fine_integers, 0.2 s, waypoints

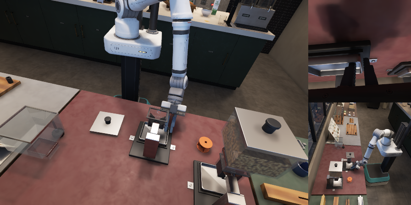R 612 292 34, 69 -9 -72, 13 99 0, 14. Camera 1063 185 577, -75 4 -66, -6 99 12
61152,29150,3359,1552,23677,-673,1365

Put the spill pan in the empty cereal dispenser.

60550,29306,3929,1543,23674,-664,1765
